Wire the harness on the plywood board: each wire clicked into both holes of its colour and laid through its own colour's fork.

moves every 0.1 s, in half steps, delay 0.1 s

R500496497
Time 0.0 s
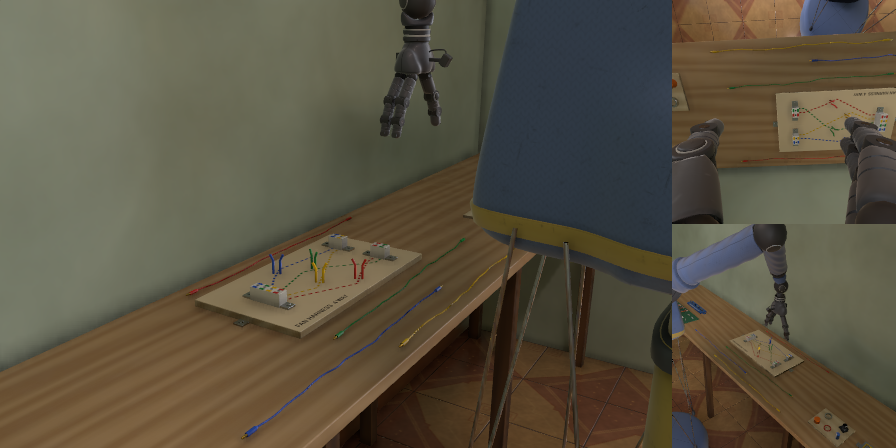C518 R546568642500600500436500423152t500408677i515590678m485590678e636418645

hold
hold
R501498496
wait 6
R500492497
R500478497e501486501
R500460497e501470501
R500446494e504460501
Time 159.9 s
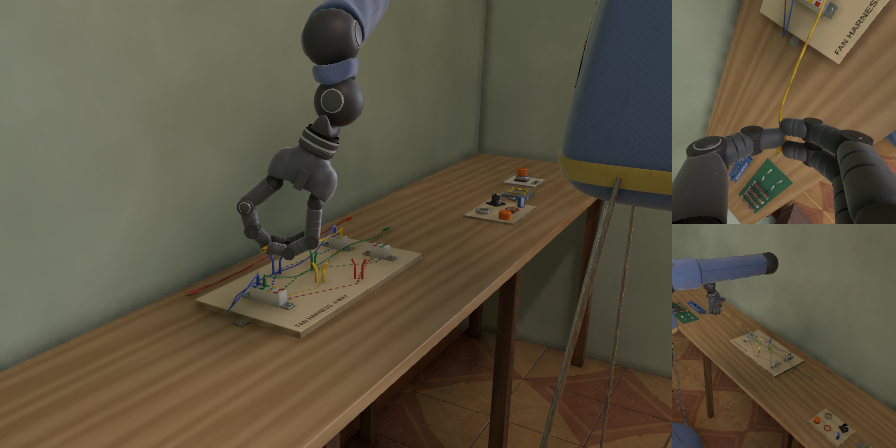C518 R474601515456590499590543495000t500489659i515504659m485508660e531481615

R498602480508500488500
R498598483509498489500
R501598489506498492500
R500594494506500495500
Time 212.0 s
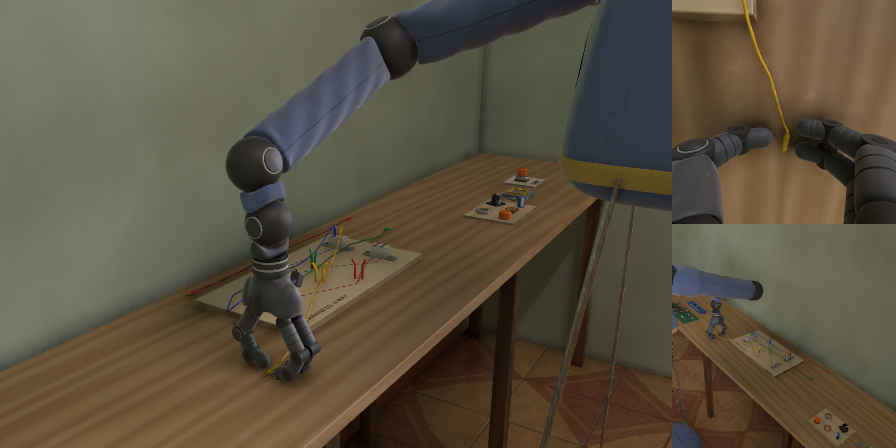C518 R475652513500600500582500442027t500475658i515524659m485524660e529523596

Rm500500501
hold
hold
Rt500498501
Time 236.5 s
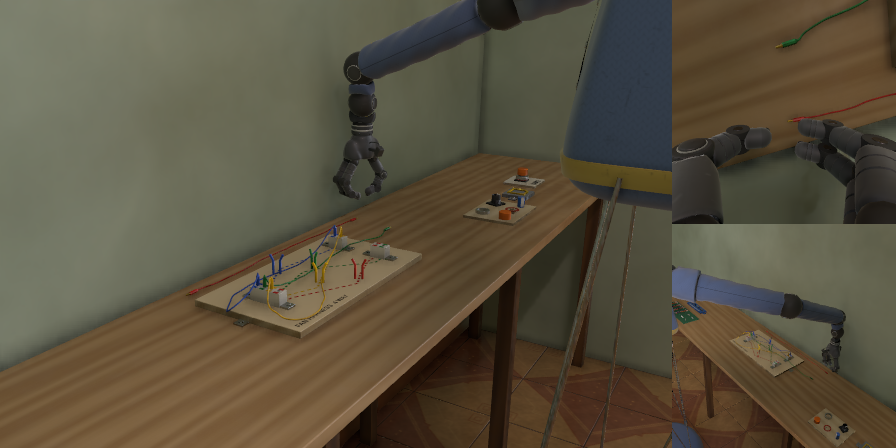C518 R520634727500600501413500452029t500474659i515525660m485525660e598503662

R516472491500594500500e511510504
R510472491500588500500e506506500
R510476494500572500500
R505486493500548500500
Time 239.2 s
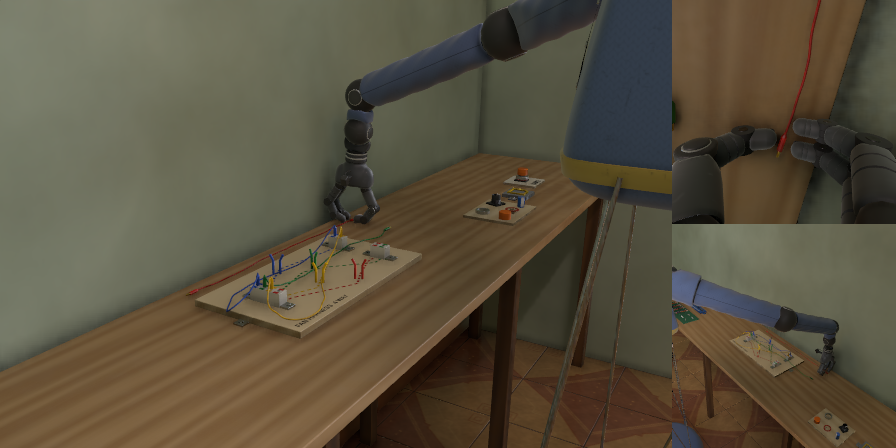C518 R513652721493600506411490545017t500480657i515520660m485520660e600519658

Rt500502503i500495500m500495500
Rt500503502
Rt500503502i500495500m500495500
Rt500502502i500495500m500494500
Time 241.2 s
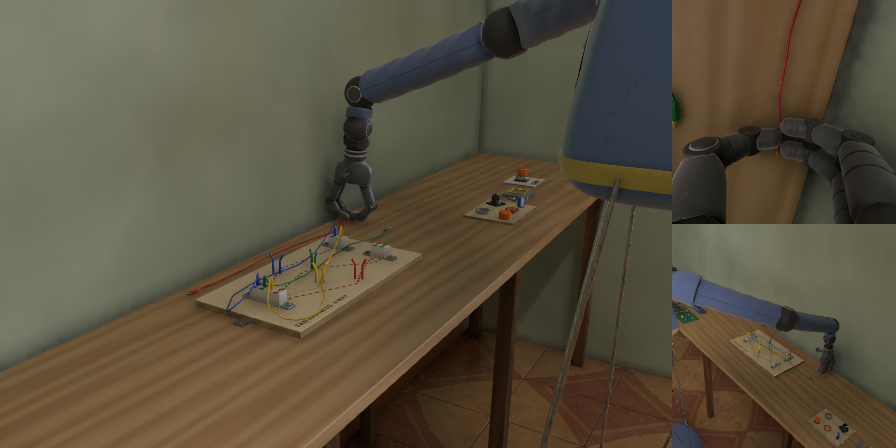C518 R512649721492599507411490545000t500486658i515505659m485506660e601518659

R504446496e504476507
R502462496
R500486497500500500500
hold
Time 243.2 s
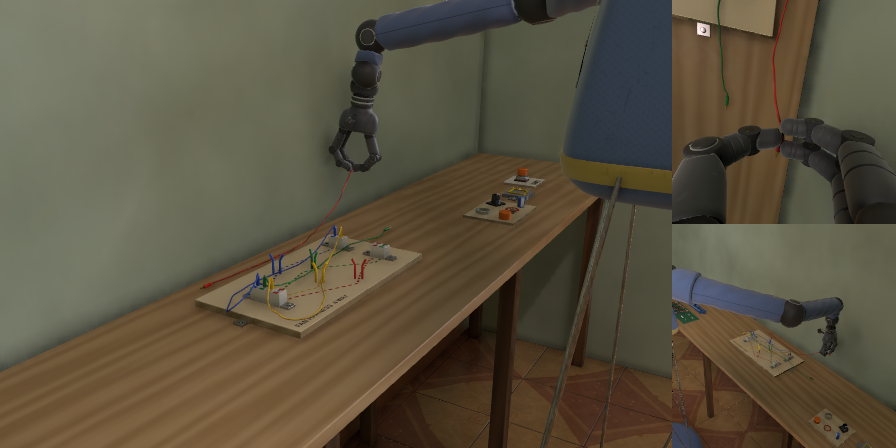C518 R513610718486599505414485548000t500486658i515505659m485506660e620499669

R507366486494504508500e538456509
R507366486492504509500e532456509
R508366485494504511500e535454509
R508366485494504511500
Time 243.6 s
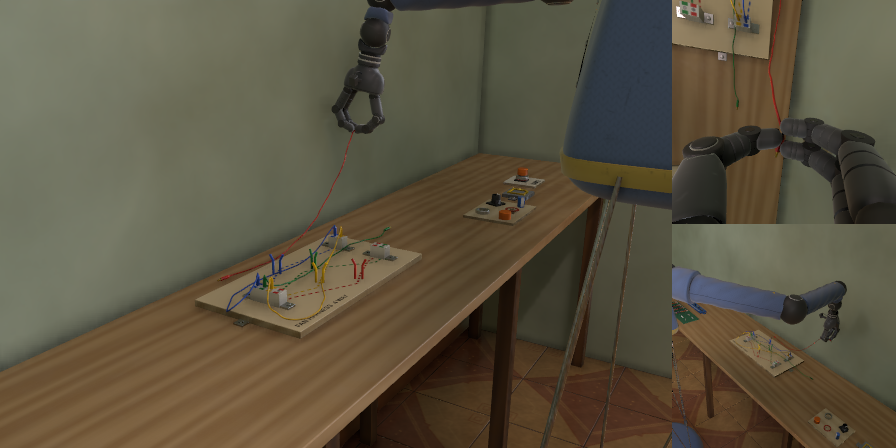C518 R515583716479598502416481551000t500486658i515505659m485506660e631489671

R508366485494504511500
R508364485492504512500
R505366485492506512500
R505366485492506512500
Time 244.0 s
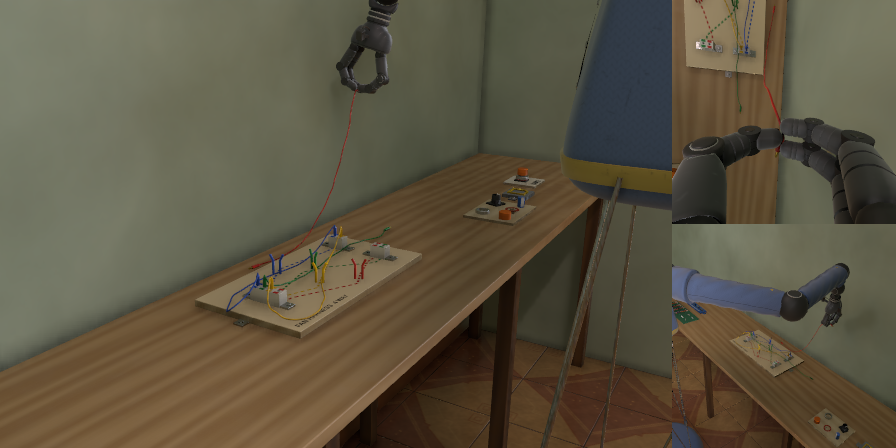C518 R516556713470595499420475555000t500486658i515505659m485506660e641480673

R507366483491504514500
R508366485491504514500
R508370485491506514500e520454498
R505368485492506512500e519440497
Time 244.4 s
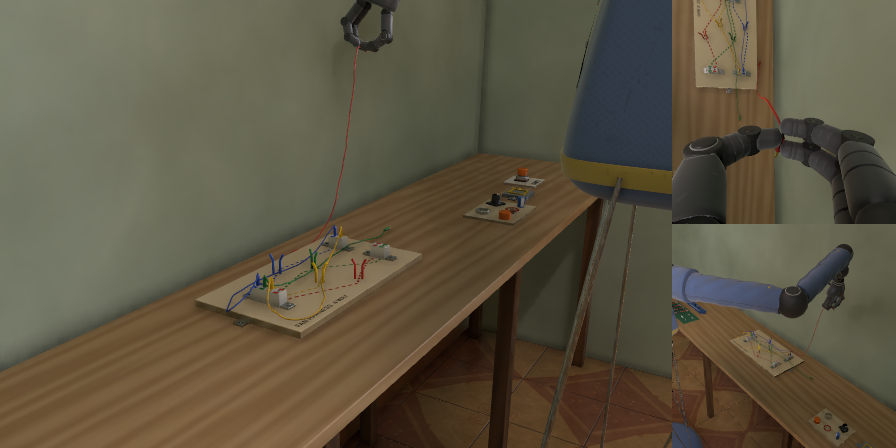C518 R517528711461592495425471559000t500486658i515505659m485506660e647474673

R507366483493506514500e520440496
R508368482492506515500e524448494
R514370482491506516500e529450493
R520372480492504515500e530454492
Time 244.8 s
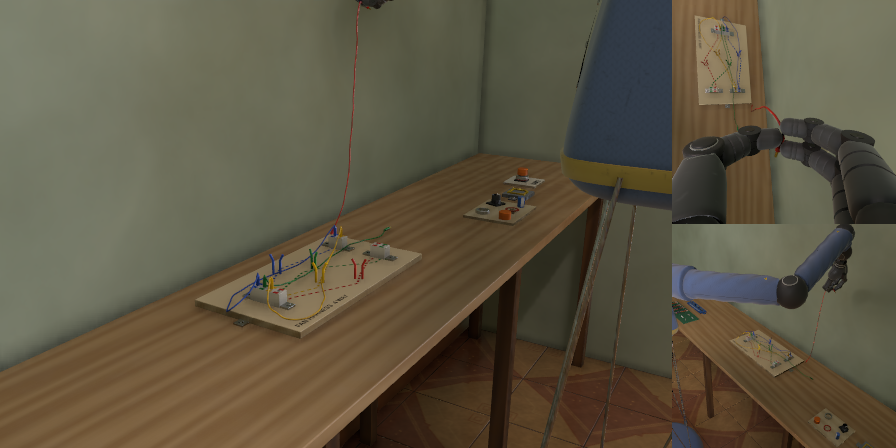C518 R518501708451587493431467565000t500486658i515505659m485506660e653461672

R533376474492504515500e543468491
R546384465492506515500e556478491
R569402457491506516500e579500489
R588420449491506516500e599516485
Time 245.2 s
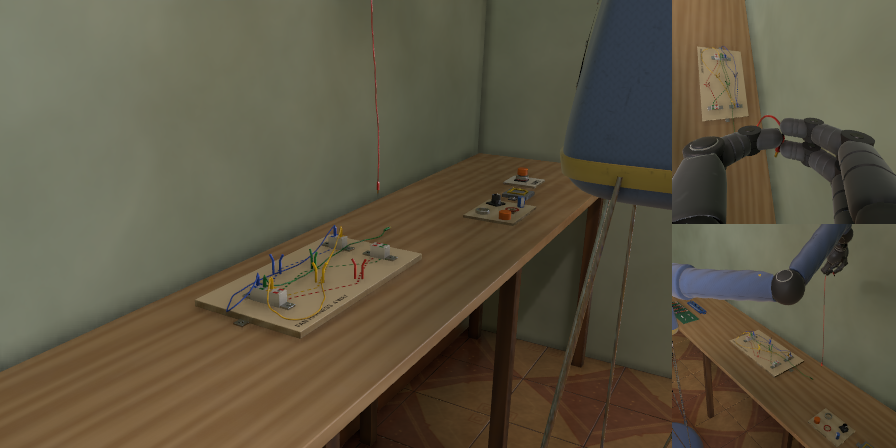C518 R526476702441580491438463569000t500486658i515505659m485506660e663453670

R605446444491506516500e622532478
R613470440492506515500
R617492439491506516500
R618506441489504515500
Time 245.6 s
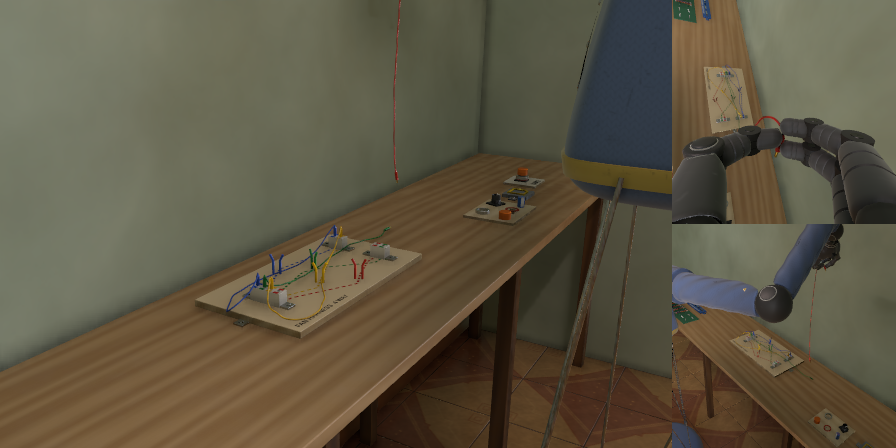C518 R548466691432573490446460574000t500486658i515505659m485506660e688459665

R620514439489504515500
R616518438491504514500
R609526433492504515500
R599534428491504514500e632564410
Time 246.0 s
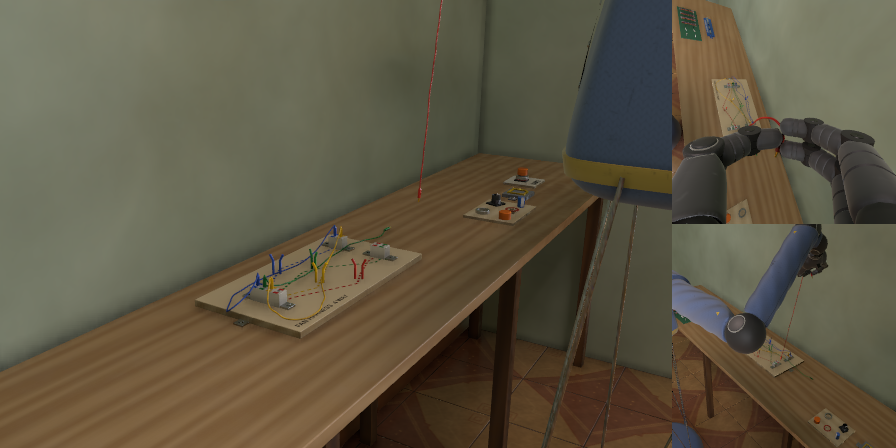C518 R572469679424564489454459579000t500486658i515505659m485506660e717471653

R580554418491506514500e624570398
R553572413491506514500e609568400
R517584410490504516500e592562405
R488598414491504514500e570556419
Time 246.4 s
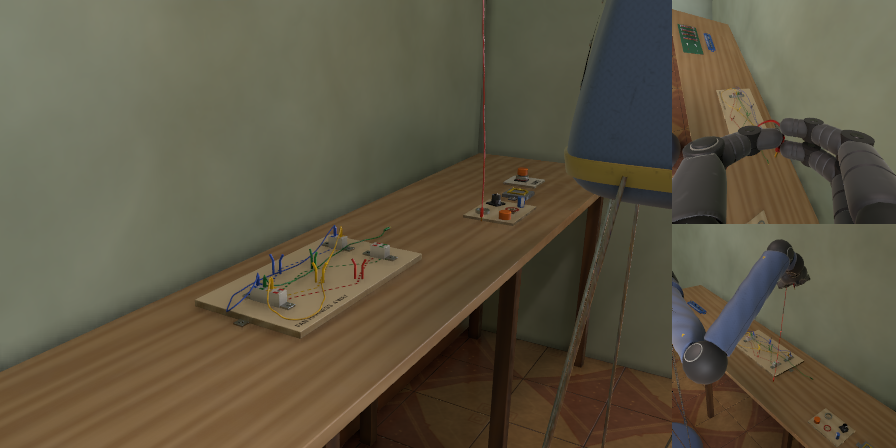C518 R586481663417556490463460583000t500486658i515504659m485506660e742485634

R459596424491506514500e546540443
R440594433491506514500e526522466
R430596436492506515500e514516480
R429594438493506514500e506508492
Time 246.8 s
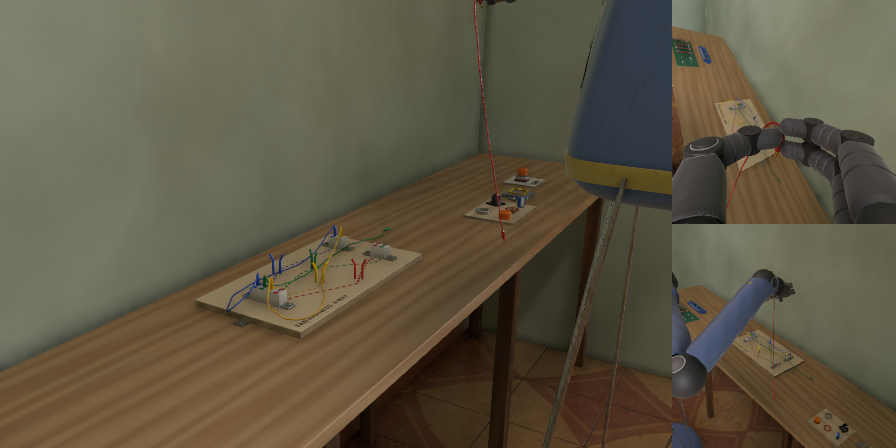C518 R577501648412547490470462587000t500486658i515504659m485506660e751493623

R429592438493506514500e496504504
R429594438492506512500e482502519
R427592436492506512500e474494531
R429592438494508511500e459484544
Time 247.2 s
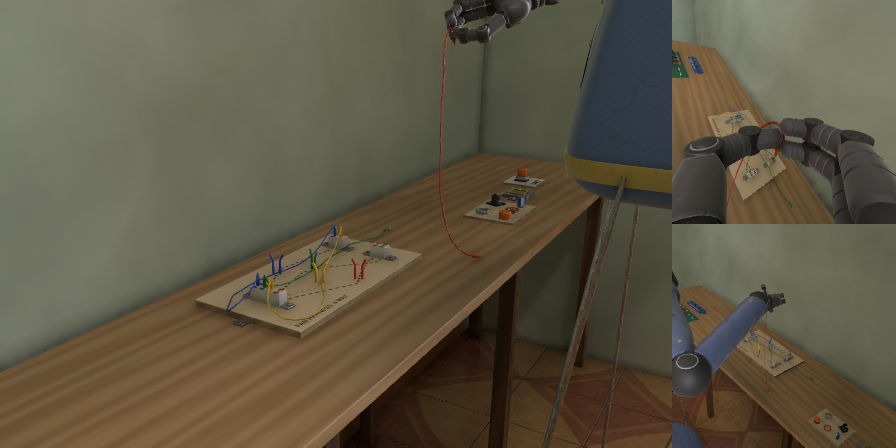C518 R562520635408538492477464590000t500486658i515504659m485506660e749493625

R430590439494508511500e446480556
R431588441494506511500e429470571
R439580447495506510500e416470574
R449570457497506508500
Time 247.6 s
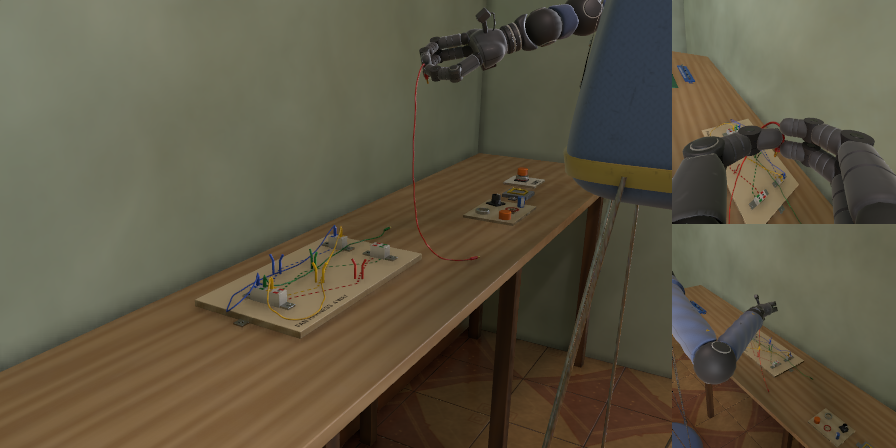C518 R547539623405531494484467593000t500486658i515504659m485506660e736488638

R456562459495506507500
R459558459497504505500
R460554461497504505500
R460552464497504505500e367486564
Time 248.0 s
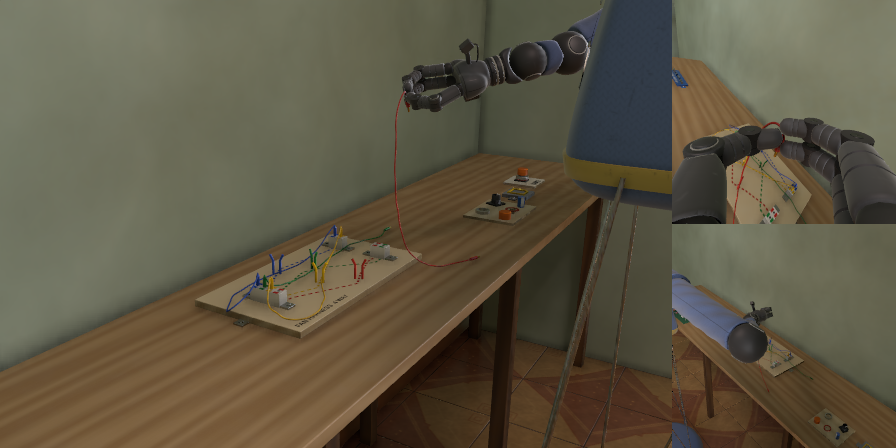C518 R537551616404526496488469594000t500486658i515504659m485506660e714482655

R460554464497504505500
R457554461497504505500
R456556459497504505500
R454556458497504505500e362552526
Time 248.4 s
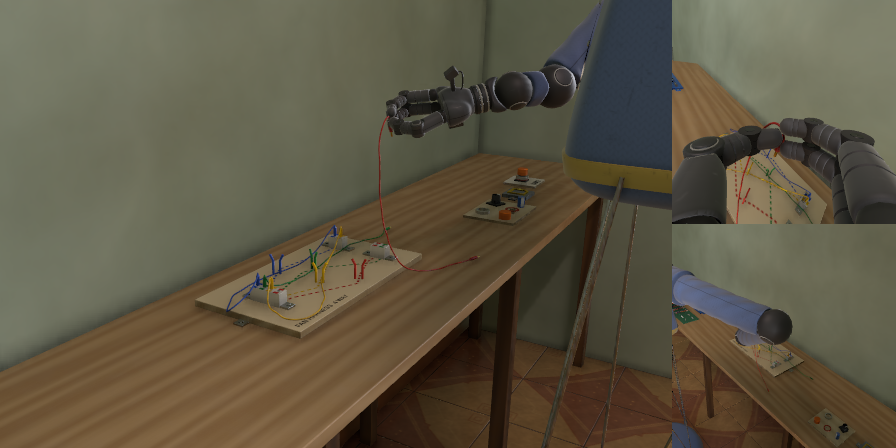C518 R528563609403523498491471595000t500486658i515504659m485506660e684481667

R450564456497506505500e357568517
R446568451498506507500e359582507
R441574448498506507500e363592496
R437578444495506507500e369602482
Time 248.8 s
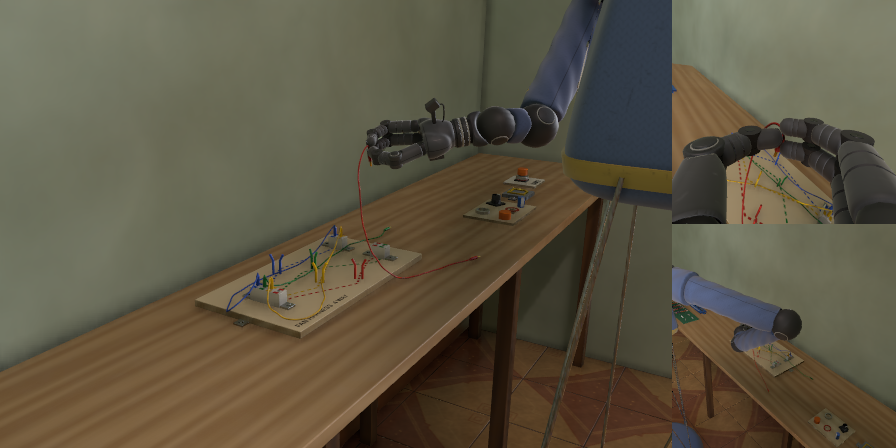C518 R517577600402518500495473596000t500486658i515504659m485506660e654495671

R431584441495506507500e374612470
R430588439495506507500e383614459
R430588439497506505500e394610450
R429590438497504505500e403606442
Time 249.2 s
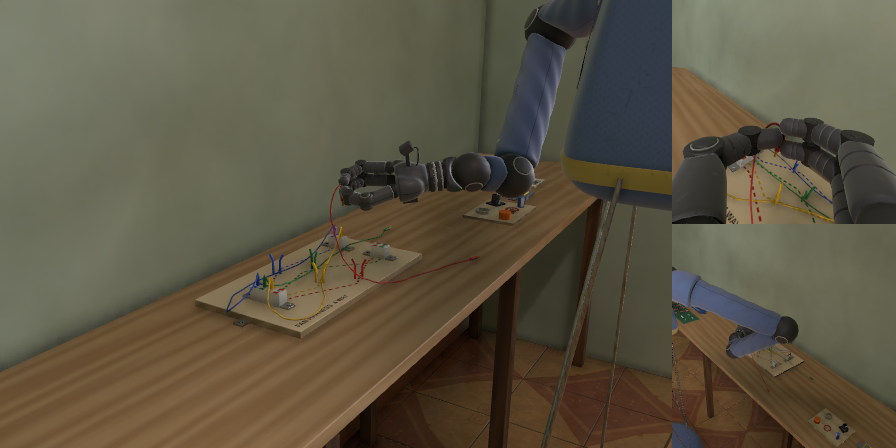C518 R502596588401514503500477597000t500486658i515504659m485506660e627517665

R429590440497504505500e412602437
R427590442497504505500e418596431
R431584449498504504500e442590434
R437574462e482584444
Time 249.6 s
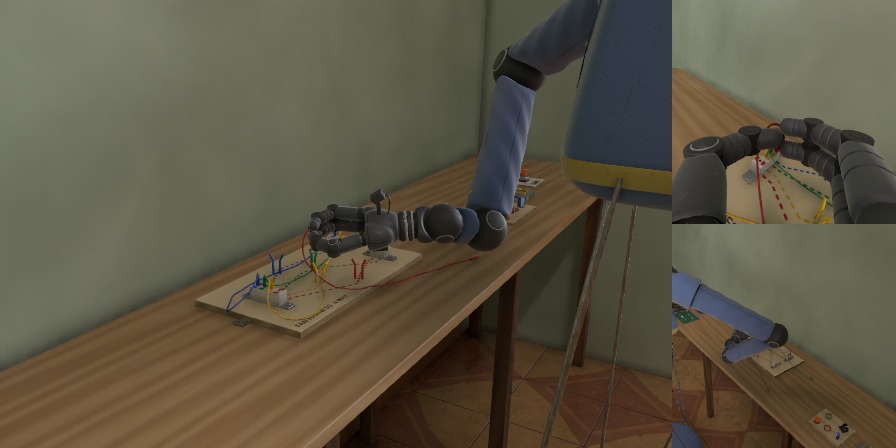C518 R487614576401509505503479598000t500487658i515504659m485506660e607539652

R446564478500502500500e515576457
R455554494e515554468
R469538501
R483518502
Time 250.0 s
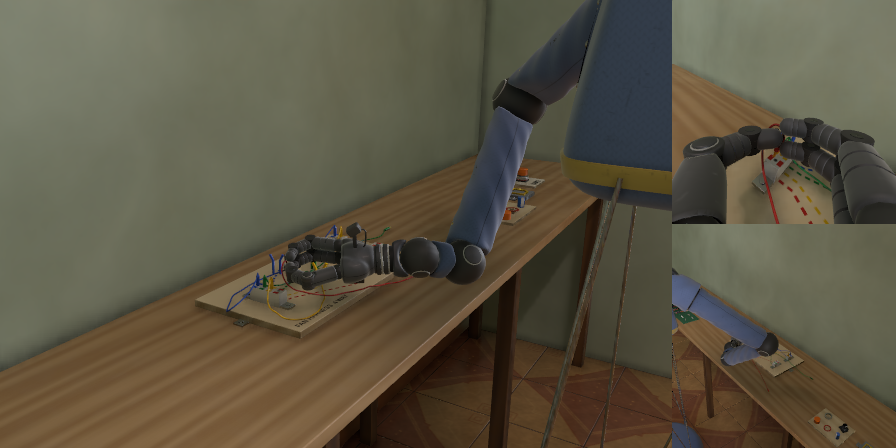C518 R476628572401508506505480598000t500487658i515504659m485506660e606555641

hold
R500496500
hold
hold
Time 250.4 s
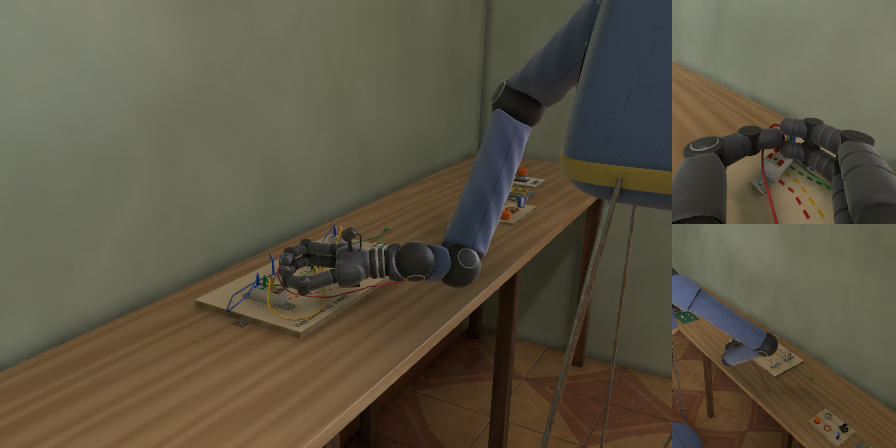C518 R475629572401508506505480598000t500487658i515504659m485506660e605557640

hold
R500500500
hold
hold
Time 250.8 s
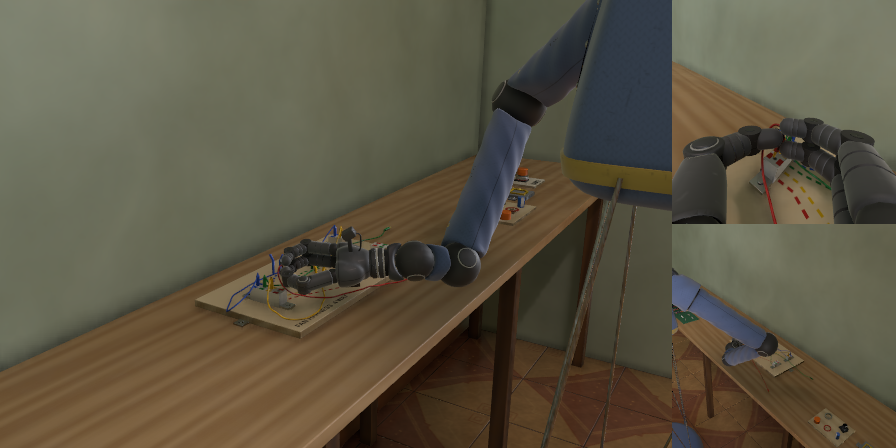C518 R475629573401509506504480598000t500487658i515504659m485506660e605556640

hold
hold
hold
hold
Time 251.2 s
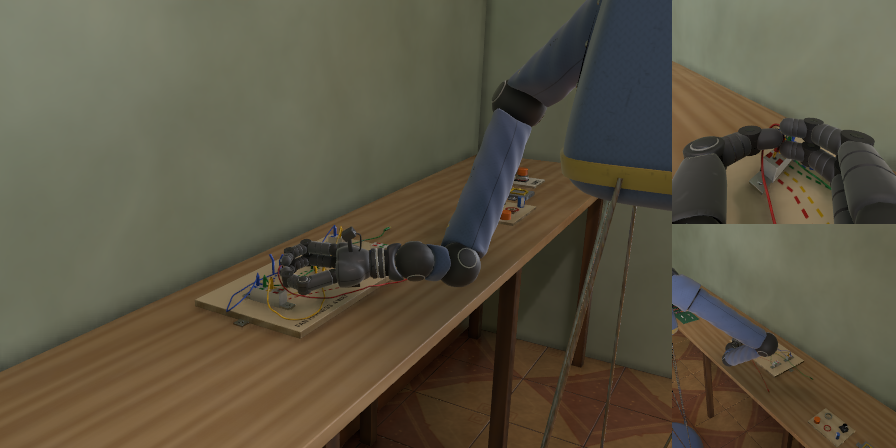C518 R475629573401509506504480598000t500487658i515504659m485506660e605556640

hold
hold
hold
hold
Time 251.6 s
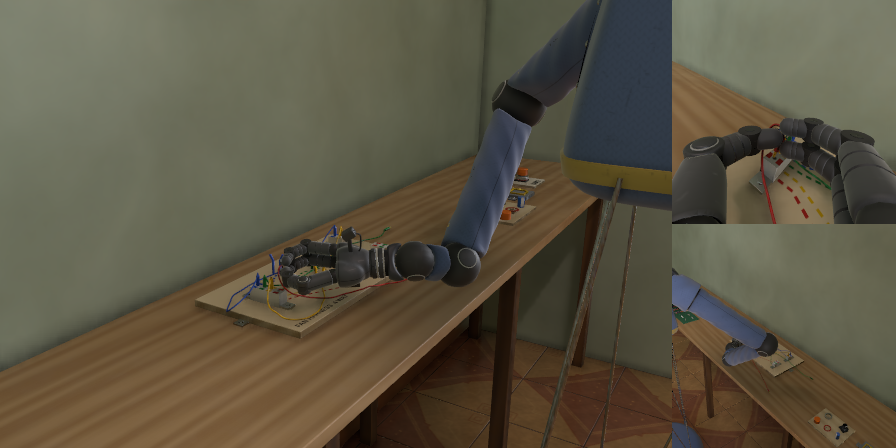C518 R475629573401509506504480598000t500487658i515504659m485506660e605556640

hold
hold
hold
hold
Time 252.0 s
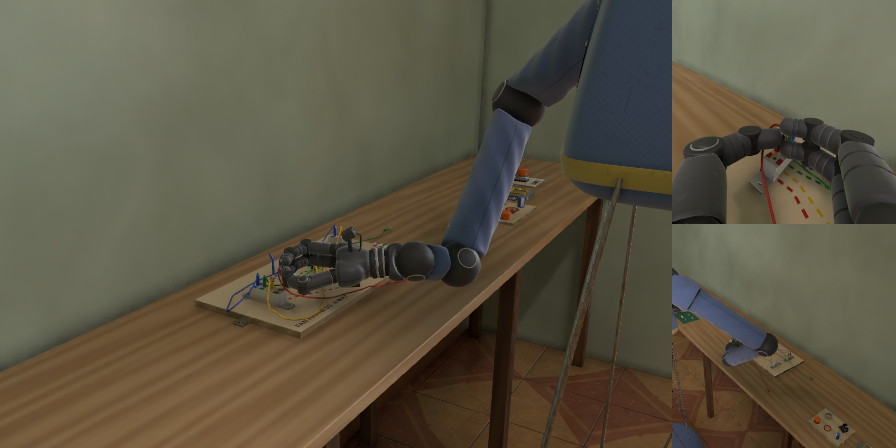C518 R475629573401509506504480598000t500487658i515504659m485506660e605556640

hold
hold
hold
hold
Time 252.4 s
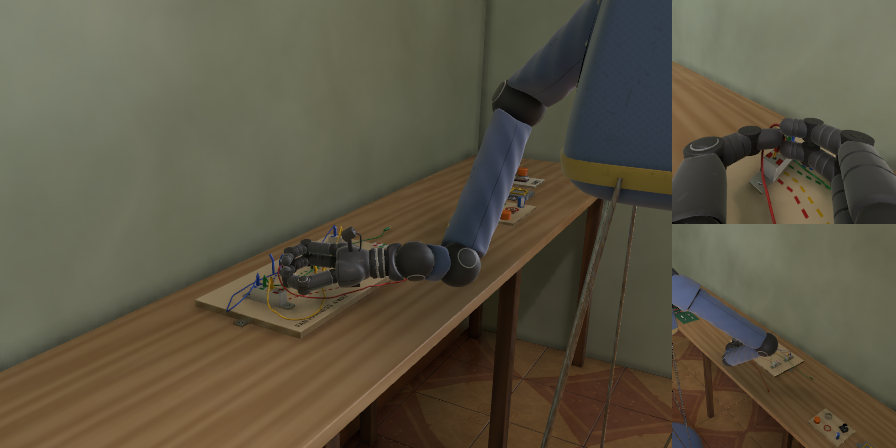C518 R475629573401509506504480598000t500487658i515504659m485506660e605556640

hold
hold
hold
hold
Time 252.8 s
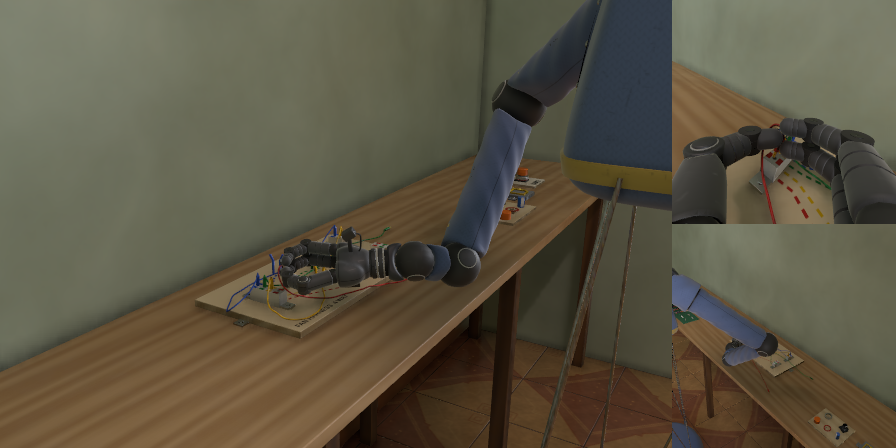C518 R475629573401509506504480598000t500487658i515504659m485506660e605556640

hold
hold
hold
hold
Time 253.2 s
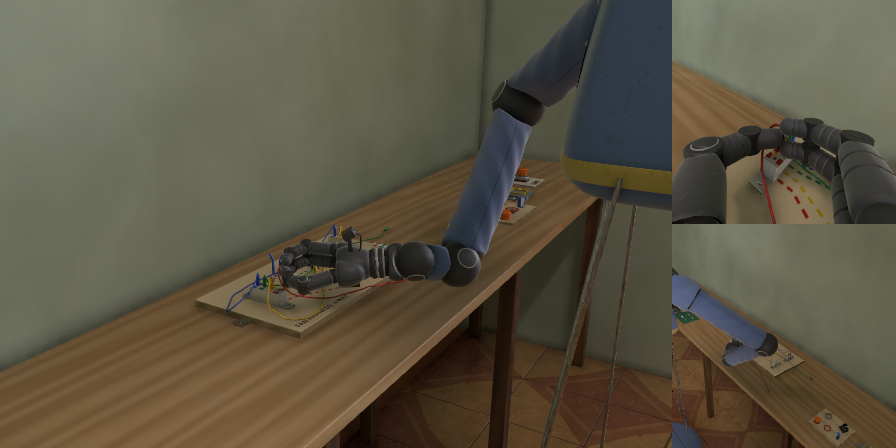C518 R475629573401509506504480598000t500487658i515504659m485506660e605556640

hold
hold
hold
hold
hold
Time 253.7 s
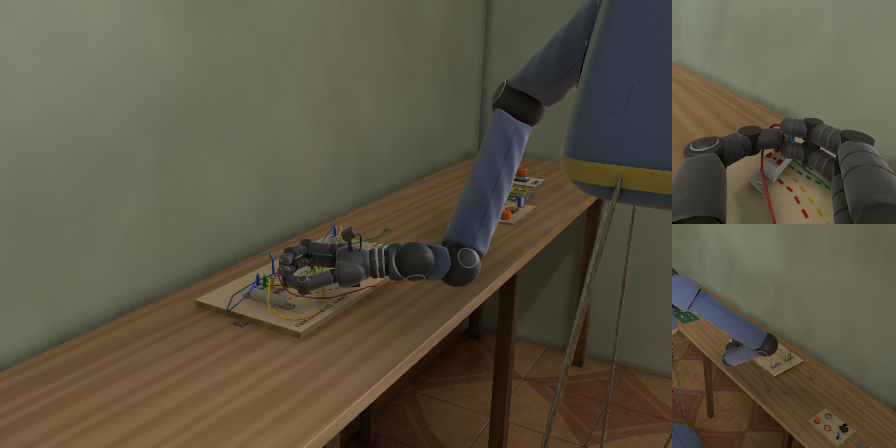C518 R475629573401509506504480598000t500487658i515504659m485506660e605556640

hold
hold
hold
hold
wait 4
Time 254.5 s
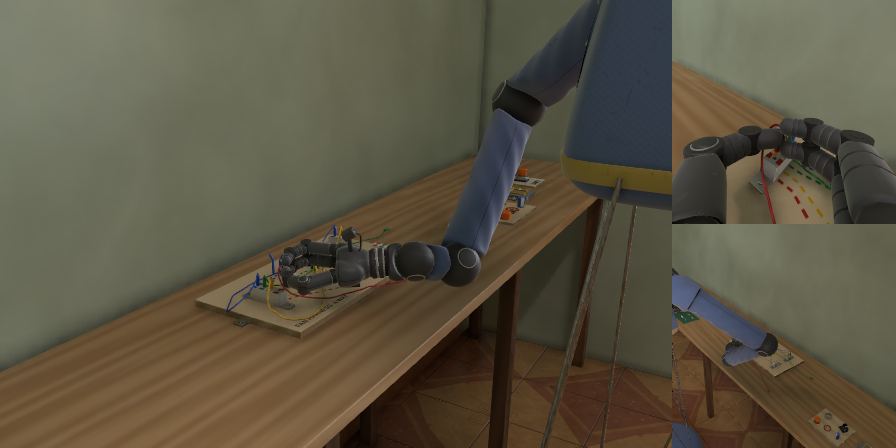C518 R475629573401509506504480598000t500487658i515504659m485506660e605556640

R493504495513500499500
R488510495524498497500
R486512496520498498500
R490510498e488500495
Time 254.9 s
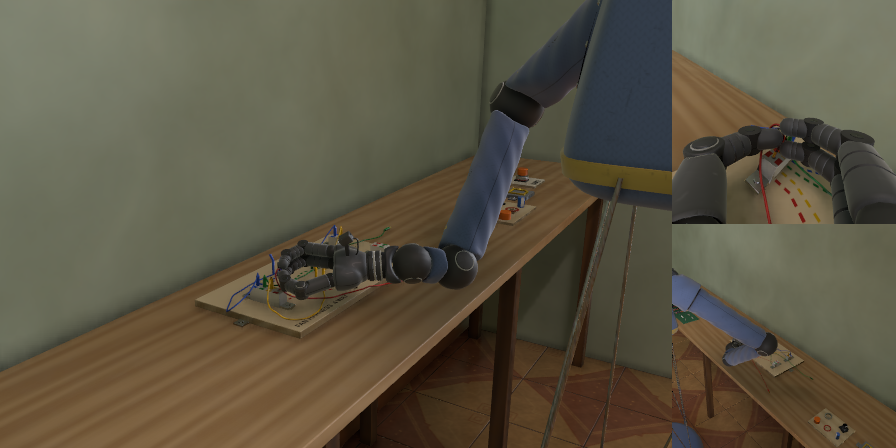C518 R473631573401509506503469595000t500487658i515504659m485506660e604557640

R493508498e489500496
R493504501
R494504500
R496504498
